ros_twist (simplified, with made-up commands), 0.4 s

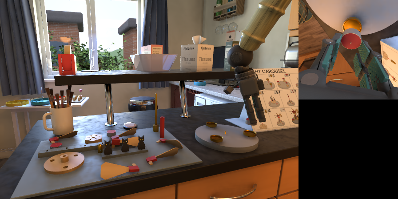R 364 -683 103, -32 -4 -95, 12 -99 0, 37. Base. Camera 390 101 311, 47 -86 -21, -88 -48 0

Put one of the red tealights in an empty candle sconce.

twist: {linear: {x: 0.000, y: -0.001, z: -0.018}, angular: {x: 0.00, y: 0.00, z: 0.00}}
gripper: {position: 0.000}
cmd_vel: {linear: {x: 0.000, y: 0.000}, angular: {z: 0.000}}
